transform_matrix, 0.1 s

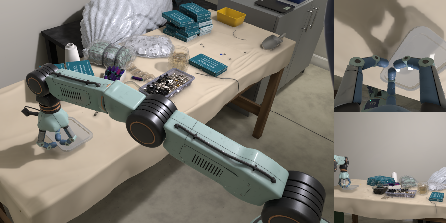R 589 -349 27, -1 0 -100, -71 -70 0, 12, tips 0 -13 131, 12 10 128, -10 10 128. Camera 315 438 796, -7 -78 -62, -100 4 7
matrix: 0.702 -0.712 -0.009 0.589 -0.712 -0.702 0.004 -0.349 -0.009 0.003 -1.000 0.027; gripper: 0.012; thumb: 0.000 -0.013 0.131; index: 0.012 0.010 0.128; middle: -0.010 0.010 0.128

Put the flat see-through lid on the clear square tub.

matrix: 0.692 -0.722 0.013 0.573 -0.721 -0.692 -0.018 -0.364 0.022 0.003 -1.000 0.056; gripper: 0.000; thumb: 0.000 -0.003 0.126; index: 0.007 0.004 0.125; middle: -0.004 0.003 0.124
